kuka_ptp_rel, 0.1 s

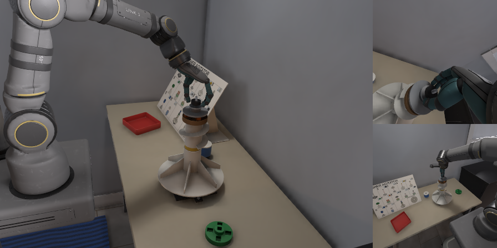R joints -8 5 13 106 -39 54 76, 488 76 309, -1 1 -100, 81 -58 -1, 34, tips 13 16 104, 17 63 106, 4 63 106. Torso joints 499. Base. Camera 193 -678 657, 30 83 -47, 95 -31 5

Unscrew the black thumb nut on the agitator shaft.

PTP_REL {A1 -1.65, A2 4.80, A3 -0.87, A4 -6.35, A5 1.34, A6 8.86, A7 9.43}
GRIP(34.5)
